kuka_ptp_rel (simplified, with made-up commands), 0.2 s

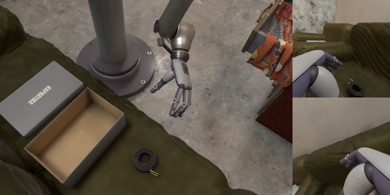R joints -16 23 130 28 -40 42, 555 -144 554, 61 66 -45, 70 -71 -10, 106, tips 16 -12 136, 28 115 137, 6 116 138, -18 116 134. L joints 14 75 104 -17 -62 29, 628 199 190, 46 -58 -67, -87 -44 -22, 106, tips 17 12 136, 28 -115 137, 5 -116 138, -18 -116 134. Camera 1006 91 907, -48 6 -87, 10 99 1

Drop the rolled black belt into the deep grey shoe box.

L: PTP_REL {A1 1.12, A2 2.76, A3 -7.99, A4 -7.84, A5 8.93, A6 1.08}
